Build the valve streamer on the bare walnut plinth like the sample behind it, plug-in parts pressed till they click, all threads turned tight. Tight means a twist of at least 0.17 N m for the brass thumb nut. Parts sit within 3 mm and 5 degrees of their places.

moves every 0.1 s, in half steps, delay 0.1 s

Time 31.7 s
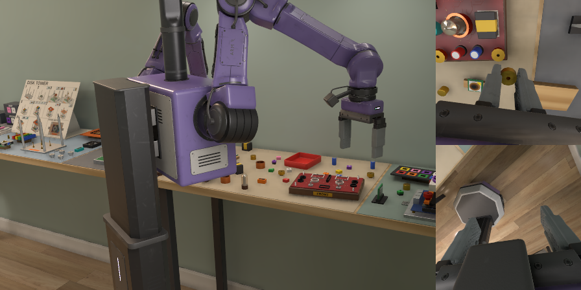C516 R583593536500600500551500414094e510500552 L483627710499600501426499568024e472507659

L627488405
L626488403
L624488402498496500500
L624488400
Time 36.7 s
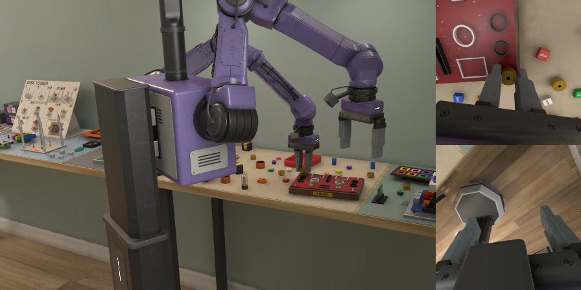C516 R583593536500600500551500414094e510500552 L565642641500600500421500562024e503531646

L498500500500592500500
L500500500500634500500
L500502500500650500500
L500502500500656500500e492526564
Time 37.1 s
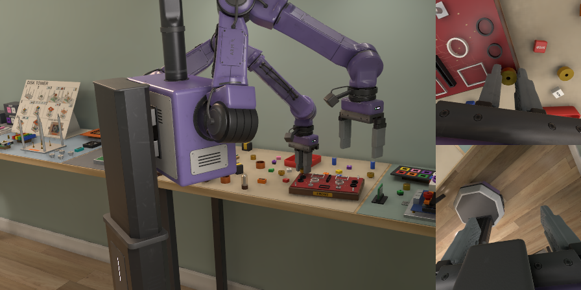C516 R583593536500600500551500414094e510500552 L565642641500600500455500589024e502532652

L500502498500658500500
L500502498498660500500
L500502498498660502500
L500502498498660502500e489542559
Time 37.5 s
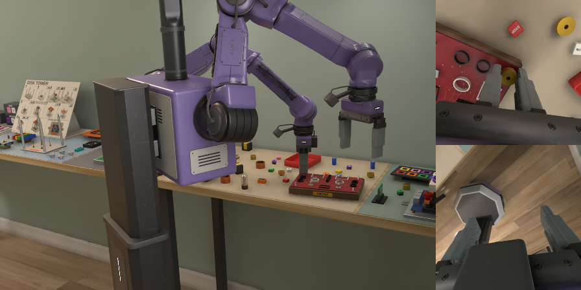C516 R583593536500600500551500414094e510499552 L565642642500600500535500594024e501537661

L500502498498660502500
L498502498498660502500
L498502498498660502500
L498502498498660502500e488546544
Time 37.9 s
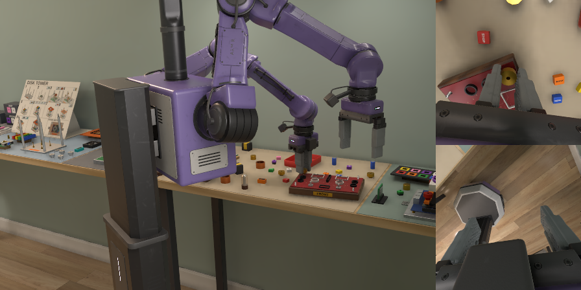C516 R583593536500600500551500414094e510499552 L565642642500600501593500538024e500542668

L498502498498660502500
L498502498498660502500e489552541
L498502498498658502500
L498502498498658502500
